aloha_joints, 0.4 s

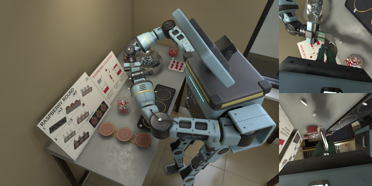R joints 88 89 -101 96 -30 66 74, 344 -403 979, 7 84 -54, -100 9 0, 15. L joints 94 -17 -85 73 87 -48 82, 349 -330 1075, -7 -73 -68, 5 68 -73, 9. Torso joints 498. Base. Camera 542 608 1970, -16 -66 -74, -98 22 1
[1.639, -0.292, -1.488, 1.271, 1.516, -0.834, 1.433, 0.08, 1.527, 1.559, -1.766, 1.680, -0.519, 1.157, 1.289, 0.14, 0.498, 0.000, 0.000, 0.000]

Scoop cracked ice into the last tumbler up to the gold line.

[1.639, -0.291, -1.488, 1.272, 1.516, -0.834, 1.433, 0.20, 1.527, 1.559, -1.766, 1.680, -0.518, 1.158, 1.288, 0.00, 0.498, 0.000, 0.000, 0.000]
